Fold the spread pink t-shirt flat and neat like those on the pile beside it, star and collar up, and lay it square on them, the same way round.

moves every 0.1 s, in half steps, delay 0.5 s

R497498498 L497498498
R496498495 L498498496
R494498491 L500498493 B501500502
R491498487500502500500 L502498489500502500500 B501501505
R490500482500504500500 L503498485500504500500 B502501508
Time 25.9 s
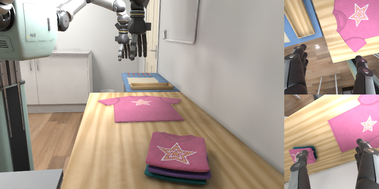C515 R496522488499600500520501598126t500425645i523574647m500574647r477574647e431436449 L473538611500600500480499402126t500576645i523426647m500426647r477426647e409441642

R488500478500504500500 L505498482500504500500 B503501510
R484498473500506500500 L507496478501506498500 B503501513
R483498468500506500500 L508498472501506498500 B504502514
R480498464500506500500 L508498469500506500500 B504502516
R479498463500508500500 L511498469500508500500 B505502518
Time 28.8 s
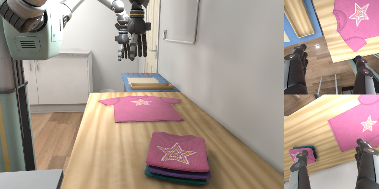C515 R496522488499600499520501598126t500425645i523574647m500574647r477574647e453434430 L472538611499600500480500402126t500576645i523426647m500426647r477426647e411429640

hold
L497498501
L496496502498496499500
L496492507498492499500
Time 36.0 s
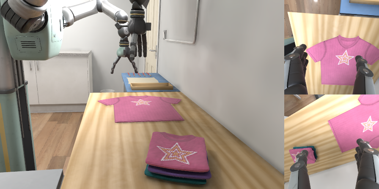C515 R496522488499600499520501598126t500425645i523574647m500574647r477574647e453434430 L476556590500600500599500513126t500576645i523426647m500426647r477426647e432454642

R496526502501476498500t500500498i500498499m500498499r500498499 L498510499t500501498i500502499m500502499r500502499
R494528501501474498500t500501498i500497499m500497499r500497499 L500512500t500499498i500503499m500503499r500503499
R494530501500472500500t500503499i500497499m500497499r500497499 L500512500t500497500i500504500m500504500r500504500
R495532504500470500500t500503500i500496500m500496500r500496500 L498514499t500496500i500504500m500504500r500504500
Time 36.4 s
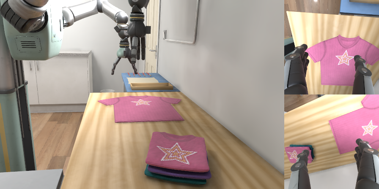C515 R496526488499600499507501600123t500430647i523570648m500570648r477570648e454435430 L476558589500600500599500513121t500569647i523430648m500430648r477430648e433455642

R495534504500468500500t500504500i500495500m500495500r500495500e511508509 L498516499t500496500i500504500m500504500r500504500
R493534503500468500500i500495500m500495500r500495500e510506511 L499514497i500504500m500504500r500504500
R495536504501466498500t500503500i500495500m500495500r500495500e513512509 L499514497t500497500i500504500m500504500r500504500
R495536504501466498500t500503500i500495500m500495500r500495500e518526502 L498516499i500504500m500504500r500504500
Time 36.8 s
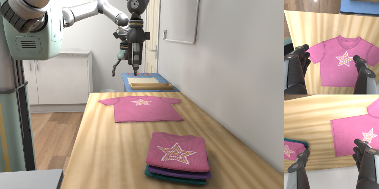C515 R495533489499600499487501599117t500431645i523566647m500566647r477566647e456438430 L476560589500600500599500513116t500569645i523434647m500434647r477434647e434457642

R493538503500466500500t500505500i500495500m500495500r500495500e522536500 L500516500t500496500i500504500m500504500r500504500
R493538503500466500500t500507500i500495500m500495500r500495500 L501516498t500493500i500504500m500504500r500504500
R495540504500464500500t500505500i500495500m500495500r500495500 L501516498t500495500i500504500m500504500r500504500
R495540504500462500500t500506500i500495500m500495500r500495500 L499516497t500494500i500504500m500504500r500504500
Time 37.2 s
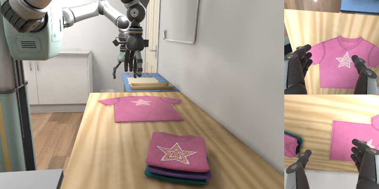C515 R495542490500600499459501591107t500435645i523560647m500560647r477560647e458440431 L477565589500600500599500513106t500564645i523440647m500440647r477440647e435458641

R493540503500464500500t500504500i500495500m500495500r500495500e517526506 L499516497t500492499i500505500m500505500r500505500
R493538503501464498500t500506499i500495500m500495500r500495500e516526505 L499516497t500491499i500505500m500505500r500505500
R493538503501464498500t500508499i500495500m500495500r500495500e515524507 L498516499t500492500i500505500m500505500r500505500
R493538503500464500500t500509500i500495500m500495500r500495500e517534504 L498518499502498501500t500494500i500505500m500505500r500505500
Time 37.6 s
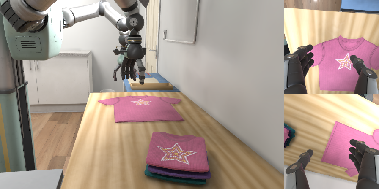C515 R494550491500600499439500579096t500441645i523554647m500554647r477554647e462446432 L477568589500600500599500513097t500559646i523444647m500444647r477444647e436461641

R495538504500466500500t500502500i500497500m500497500r500497500e517538504 L501516498t500494500i500505500m500505500r500505500
R495538504501466498500t500511500i500492500m500492500r500492500e515530507 L501516498t500494500i500505500m500505500r500505500
R495536504501466498500t500499500i500497500m500497500r500497500 L498516499t500494500i500505500m500505500r500505500
R495534504500468500500t500502500i500495500m500495500r500495500 L498514499t500494500i500505500m500505500r500505500
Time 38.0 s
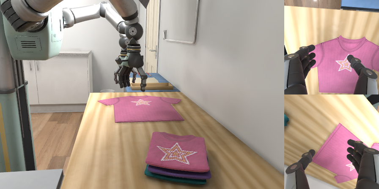C515 R493558492500600499420500559084t500447645i523549647m500549647r477549647e465451433 L477572589500600500599500512083t500551645i523449647m500449647r477449647e438463640

R495534504500470500500t500503500i500495500m500495500r500495500 L500514500t500494500i500505500m500505500r500505500
R495532504500470500500t500507500e511528505 L501514498t500496500i500505500m500505500r500505500
R494532501500470500500t500510500i500495500m500495500r500495500e511534502 L499514497t500496500i500505500m500505500r500505500
R494530501501472498500t500505500i500495500m500495500r500495500e509530504 L499512497t500495500i500505500m500505500r500505500
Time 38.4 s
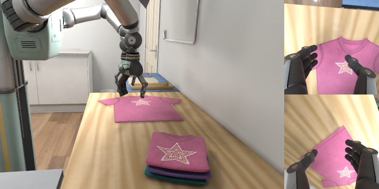C515 R492567493500600500407500536070t500454645i523542647m500542647r477542647e468457433 L478576588499600500599501513072t500545645i523455647m500455647r477455647e440465639

R496526502501474498500t500505500i500495500m500495500r500495500e508524505 L498510499t500495500i500505500m500505500r500505500
R496524502500476500500t500505500i500496500m500496500r500496500e508516510 L498508499t500495500i500505500m500505500r500505500
R495524504500478500500t500505500i500496500m500496500r500496500 L498510499t500495500i500505500m500505500r500505500
R496520502500482500500t500505500 L500510500t500497500i500501500m500501500r500501500e504518500
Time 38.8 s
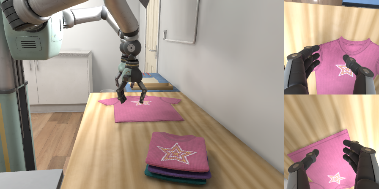C515 R492575494500600500401500513061t500459645i523538647m500538647r477538647e470462435 L478580588499600500599501513061t500539645i523461647m500461647r477461647e441467638

R497516501500484500500t500506499i500497500m500497500r500497500 L500508500t500491498i500504499m500504499r500504499e503512499
R497510501501490498500t500501500i500499500m500499500r500499500 Lt500499500i500502500m500502500r500502500e502502497
Rt500504500i500498500m500498500r500498500 Lt500497500i500502500m500502500r500502500
R497498498500500500500t500501500i500499500m500499500r500499500 Lt500503500
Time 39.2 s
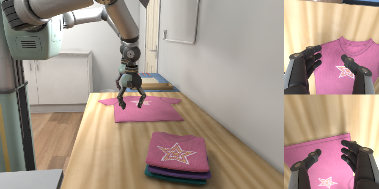C515 R491581494500600500400500493050t500465645i523532647m500532647r477532647e472466436 L478582588499600500599501513049t500534645i523467647m500467647r477467647e442468638

Rt500501500i500500499m500500499r500500499 Lt500502500
R497500501t500499500i500501500m500501500r500501500 L498500499
R497510501e505518503 L496512500
R494522501499500502500e507534500 L494522498
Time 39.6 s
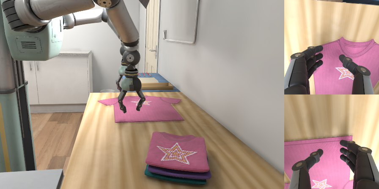C515 R491583495500600500401500487045t500468645i523530647m500531647r477531647e472467437 L478583588499600500599501513043t500530645i523469646m500469646r477469646e442470638

R494528501500500504500e508538503 L494528498499502502500
R496528500e507526512 L494528498
R494526501499500502500e506520509 L494526498501500503500
R493524500499500502500e507520514 L491524499501500503500e506532494
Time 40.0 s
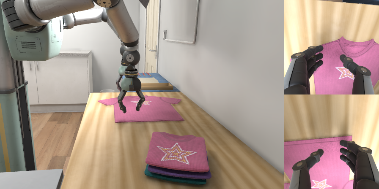C515 R491584495500600500401500487044t500468645i523531646m500531646r477531646e472469437 L478584588499600500599500513044t500532645i523469646m500469646r477469646e442470638

R496516500 L494514498e502530501
Le500512500
hold
L498498499
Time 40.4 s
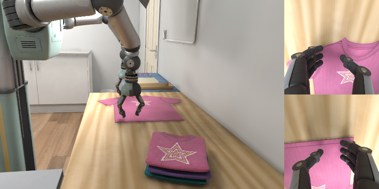C515 R490591495497600499401497487045t500468645i523531647m500531647r477531647e474475438 L477591588497600500599503513045t500532645i523469646m500469646r477469646e444474637

hold
hold
R497498498
hold
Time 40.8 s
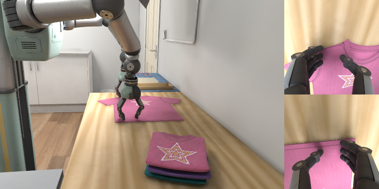C515 R489593495497600499401497487045t500468645i523531647m500531647r477531647e474476438 L477593588497600500599503513045t500532645i523469646m500469646r477469646e444477637

hold
R497498501
hold
hold
R498500499 L498500499
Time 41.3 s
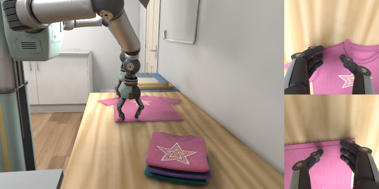C515 R489592495497600499401497487045t500468645i523531647m500531647r477531647e474476438 L477593588497600500599503513045t500532645i523469646m500469646r477469646e444477637

R498502499 L498502499
R498504499 L498504499
R498506499 L497504501
R498504499 L497504501
R497504501 L497504501
R497504501 L498504499
R498504499 L498504499
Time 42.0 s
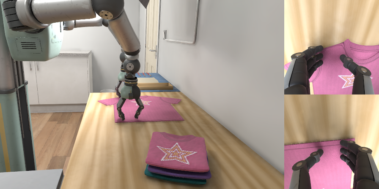C515 R489593495497600499401497487045t500468645i523531647m500531647r477531647e474477438 L477593588497600500599503513045t500532645i523469646m500469646r477469646e444478637

R498506499 L498504499
L497506501
Ri500499500 L497504501
hold
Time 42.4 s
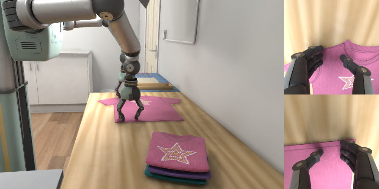C515 R489594495497600499401497487045t500468645i523531647m500531647r477531647e474477439 L477594588497600500599503513045t500532645i523469646m500469646r477469646e444478637

R498506499501500503500m500499500r500499500 Lt500501501
hold
R497504498 Lr500501500
hold
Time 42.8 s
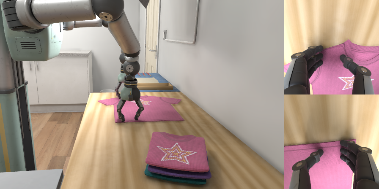C515 R489595495497600499401497487045t500468645i523531647m500531647r477531647e474478439 L477595588498600500599502513044t500532644i523469646m500469646r477469646e444478637

R497504498499500502500t500499501
Lt500502501
hold
R498504499
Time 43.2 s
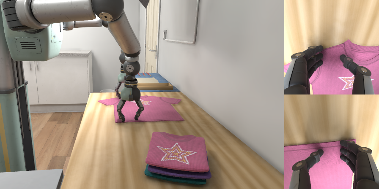C515 R489595495497600500401497487044t500468645i523530647m500530647r477530647e474478438 L477594588498600500599502513044t500531645i523469646m500469646r477469646e444478637

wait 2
R497504498500500500500
R497504498501500498500 L497506501500500500500
R497504498500500496500 L497504501500500496500
R497504498500500496500t500498500 L496504500500500496500
R498504499 Lt500503500
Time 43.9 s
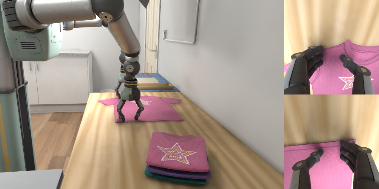C515 R489594495497600499401497487044t500468645i523530647m500530647r477530647e474478439 L477594588498600500599502513044t500532645i523469646m500469646r477470646e444478637

Rt500499500i500501500m500501500r500501500 Lt500502500r500499500
hold
Lr500499501
L498504499501500498500
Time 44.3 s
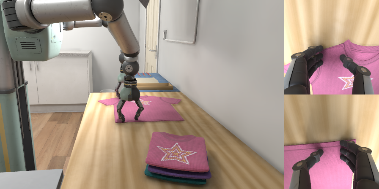C515 R489595495500600500401499487044t500468645i523530646m500530647r477530647e474478438 L477595588501600500599499512044t500532645i523469646m500469646r477470646e443478638

Ri500501501
Lt500501500
Rt500501500 Lr500498501
Lm500499501
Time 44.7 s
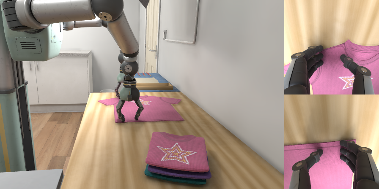C515 R489595495500600500401500487045t500467645i523530646m500530646r477530646e474478438 L477595588501600500599499512045t500533645i523469646m500470646r477470646e443479638

Lt500500499
Rm500501501r500501501 Lt500499500
Rt500501500i500500501m500500501r500500501 L500504500501498503500m500500501r500499501
R498506499500500500500t500502499i500499500m500499500r500499500 Lm500501500r500500501
Rt500508498i500496499m500497499r500497499 Lt500493498i500504499m500504499r500504499
R498504499t500512497i500494499m500494499r500494499 Lt500487497i500507499m500508498r500508498
Rt500512497i500494499m500494499r500494499 Lt500485496i500508498m500508498r500509498
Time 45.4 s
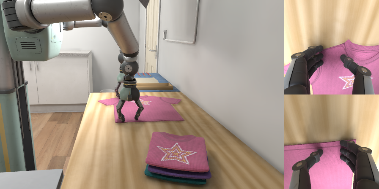C515 R489595495500600500401500487045t500468645i523530646m500530646r477530646e474478438 L477594588501600500599499512045t500533645i523469646m500470647r477470646e443478638

Rt500513497i500492499m500492499r500492499 Lt500485496i500509499m500509499r500509499
Rt500508498 L497502501t500491498
Rt500503500i500496500r500496500 Lt500498500
R498504499t500499502i500498501m500498501 L497502501t500502502i500501501m500502501r500502501
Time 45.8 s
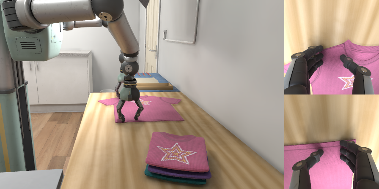C515 R489595495499600500401499487037t500473644i523528646m500528646r477528646e474478438 L477595587499600500599501513037t500527644i523472646m500473646r477473646e444479637

Rt500497502i500500501m500500501 L497504501t500504502m500500501r500500501
Rt500497502r500500501 Lt500504502i500499501
Lt500503502m500499501r500499501
Rt500498501
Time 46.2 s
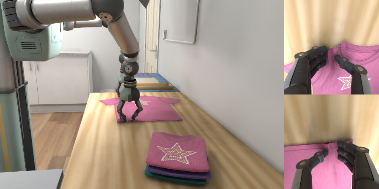C515 R489595495499600500401499487020t500483641i523521645m500521645r477522645e474478438 L477595588499600500599500513017t500515641i523480645m500481645r477480645e444479638

Rt500497501i500501501 Lt500503501i500499500m500498501r500498501
Rt500495501i500503501m500503501r500502501 Lt500505501i500497500m500496501r500496501
Rt500493501i500504501m500504501r500504501 Lt500507501i500496500m500494501r500494501
Ri500504501m500504501 Lt500507501m500494501
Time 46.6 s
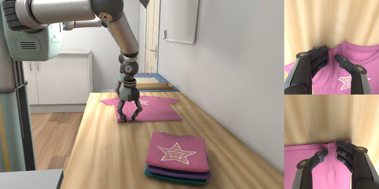C515 R489595495499600500401499487022t500481644i523520645m500520646r477521646e474478438 L477595587500600500599500513019t500519643i523480646m500482645r477482645e444479638

Rt500494501i500505501m500504501r500504501 Lt500507502i500497501m500493502r500494502
Rt500497501i500503501m500503501r500502501 L497504501t500504502i500499501m500496502r500496502
Rt500497501i500503501r500502501 Lt500500501m500498501r500498501
R497504498t500502500i500500501m500500501r500499500 Lt500495499i500503499m500501500r500501500
Rt500506499i500498500m500498500r500498500 L496504500t500493499i500504499m500503500r500502500
Rt500508498i500497500m500496499r500497499
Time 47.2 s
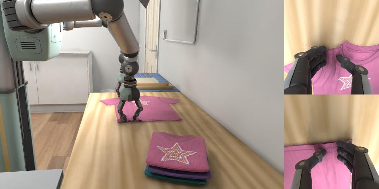C515 R489595495499600500401499487029t500475644i523522646m500522646r477522646e474478438 L477595588500600500599500513027t500524644i523476646m500479645r477479645e444479638

R497504498t500513496i500494499m500493499r500493499 Lt500491497i500505499m500505499r500504499
Rt500513496i500493499m500493499r500493499 Lt500492497i500505499m500505499r500505499
Rt500513495i500492498m500493498r500492498 Lt500492497i500506499m500506499r500506499
R498504499t500508498i500494499m500495499r500494499 L499504502t500495499m500504500r500504500
R498504499t500502501i500497500m500497500r500497500 Lt500498500i500502500
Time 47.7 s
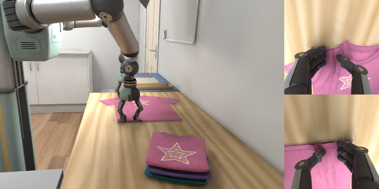C515 R489595495499600500401499487027t500477644i523522646m500522646r477522646e474478438 L477595587500600500599500513023t500521644i523478646m500479646r477479646e444479638

Rt500497503i500500501m500500501r500500501 L499502502500500500500t500501502m500500501r500500501
Rt500495503 L500504500t500503502i500499501
R501504498i500501501m500501501r500501501 Lr500499501
Rt500496501i500502501r500501501 Lt500503501m500499501
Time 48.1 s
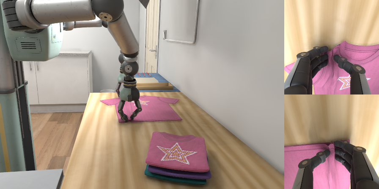C515 R489595495499600500401499487006t500491640i523514644m500514644r477514644e474478438 L477595587500600500599500513010t500513641i523484645m500485645r477484645e444479638

Rt500496502i500502502m500502502r500502502 Lt500504502i500499501m500497502r500497502
R498506499t500495503i500503502r500503502
Rt500495502m500502501 Lt500499501i500501500m500499501r500499501
R498506499t500496502m500503501r500503501 L497504501t500494499i500504499m500502500r500502500
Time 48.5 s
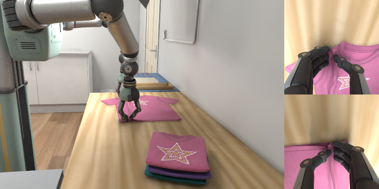C515 R489595495499600500401499487006t500489642i523513645m500513645r477512645e474478438 L477595587499600500599501513009t500513643i523484646m500486645r477485645e444479638

R498504499t500497501m500502501r500502501 Lt500492497i500505498m500504499r500503499
Rt500499501r500501501 Lt500488495i500507497m500506498r500506498
Rt500503499i500499500m500499500r500499500 Lt500491497i500506499r500505499
R497504498t500507497i500497499m500497499r500497499 Lt500495498i500503500m500503500
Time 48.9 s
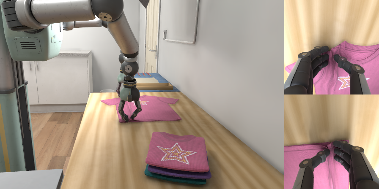C515 R489595495500600500401500487009t500486644i523513645m500513646r477513646e474478438 L477595587499600500599501513012t500515644i523483647m500485646r477484646e444479638

Rt500509497i500496499m500495499r500496499
Rt500513494i500494498m500493498r500493498 L497504501t500495498i500502500m500505500r500503500
Rt500512495i500494498m500493498r500493498
Rt500509496 Lt500496499r500502500
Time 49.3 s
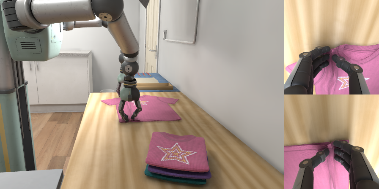C515 R489595495500600500401500487011t500485644i523514646m500514646r477513646e474478438 L477595587499600500599501513001t500507641i523489644m500488645r477488644e444479638

R498504499t500506498i500498500m500495499r500498500
Rt500504499i500500501m500495499 L499504502t500497499i500499500m500503499r500501500
Rt500502500i500502502m500496500r500501501 Lt500498500m500503500
R498506499t500501500m500497500 Lt500500501i500498501m500502500r500500501
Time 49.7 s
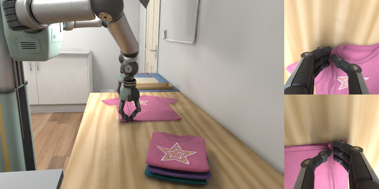C515 R489595495499600500401499487000t500493641i523509644m500511645r477508645e474478438 L477595587499600500599501513001t500507642i523491645m500488645r477490645e444479638

Ri500502501r500501501
R498504499t500504499i500499500m500495499r500499500 Lt500495498i500502500m500504499r500502500
Lt500492497i500504499m500506499r500504499
Rt500512494i500495498m500491497r500494498 L499504502t500484492i500509497m500511497r500508497
Rt500521488i500490496m500485494r500489495 Lt500478487i500511495m500515495r500512495
Rt500521487 L497504501t500478486i500510495m500516494r500512495
Rt500521487m500484494 Lt500478486i500507497
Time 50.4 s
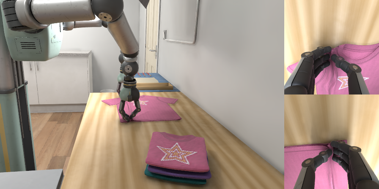C515 R489595495500600500401500487000t500493642i523507645m500511646r477507645e474478438 L477595587499600500599501513001t500507643i523491645m500489646r477490645e444479638

Rm500482493r500494497 L497504501m500517493
Ri500498499
Rm500482494
Rr500495498
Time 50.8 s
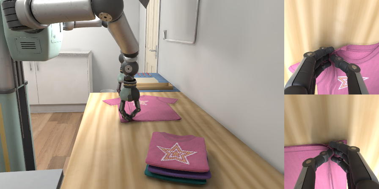C515 R489595495500600500401500487000t500495642i523499641m500512646r477500643e474478438 L477595587499600500599501513000t500505642i523501641m500488646r477496644e443479638

Lm500518494
hold
R497504498
R498498496t500520487 L497498501
R499490494e497506491 L498490503e497504505
R499484494e494510487 L498484506i500501500m500519493r500508497e492506512
R500480496i500499500m500481493e495506490 L498480503501500498500e492506512
R507472497r500495497 L505472503m500520492
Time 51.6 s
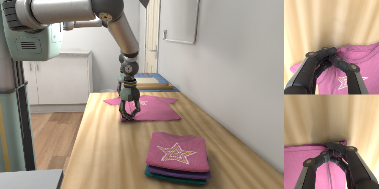C515 R489595495500600500401500487000t500496642i523496640m500512646r477500643e474478438 L477595587500600500599500513000t500504642i523503641m500487646r477497643e444479638

R514462500 L514464504t500482489i500501500
R518458502t500520488 L519458503
R521458501 L521458504
R521458501 L521456504i500501499m500522491r500508496
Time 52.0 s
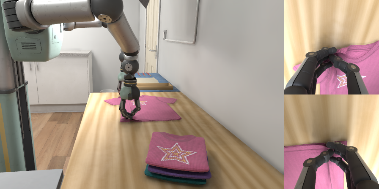C515 R489592494499600500401499487000t500497642i523496640m500513647r477499643e473479435 L477592588500600500599500513000t500501641i523504641m500486648r477498643e442479640

R521458501t500520487m500480492r500494497 L519458503
R519460503i500499500m500479492 L519460503
R522462502 L522462502i500501500
R523464501 L524464503
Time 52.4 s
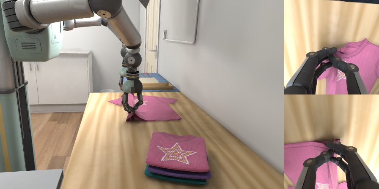C515 R494582495500600500401499487000t500497642i523496640m500514647r477499642e472474435 L482582589500600500599500513000t500500641i523504641m500485648r477498644e441475640

R522466502 L522466502e508474484
R524464503 L524464503t500482488e507466481
R522464502 L522464502e507478485
R522466502e497474515 L522466502m500523491e508488488
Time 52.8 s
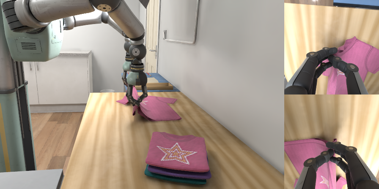C515 R499575495500600500401500487000t500497642i523495640m500514647r477499642e472470435 L486575590500600500599500513000t500500641i523505640m500485648r477498644e441471639

R524464503501500498500e498472518 L522466502e507484485
R522468502 L523468505
R521476501 L521474504
R521480501 L521480501
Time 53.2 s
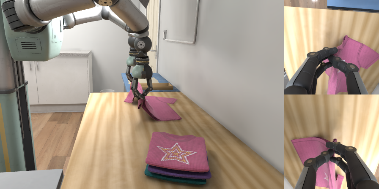C515 R505567496499600500401499487000t500497642i523495640m500514647r477499642e471466437 L493566590500600500599500513000t500499641i523506640m500485648r477498644e442465636

R521480501 L521480501
R521480501 L519480503
R521480501 L519478503
R519480500 L519480503
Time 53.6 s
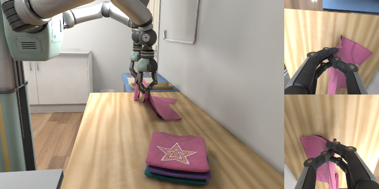C515 R510561497500600500401500487000t500497642i523495640m500514647r477499642e471461439 L498560591500600500599500513000t500499640i523506640m500485648r477498644e443462634

R519480500 L519480503
R513486501 L512486503
R504492500
hold
